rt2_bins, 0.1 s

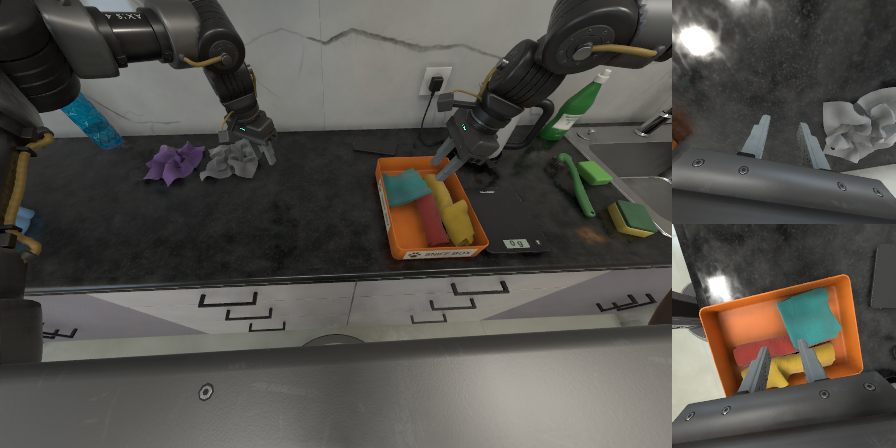R 506 -265 162, 9 25 -96, 100 -2 9, 39. L 628 166 113, 8 -6 -100, 52 85 -1, 39. Base. Head -3 56. Camera 121 -4 522, 56 -3 -83, -5 -100 0

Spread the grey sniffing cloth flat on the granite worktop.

0 128 128 128 128 128 128 165 134 140 123 129 130 139 165 128 128 128 128 128
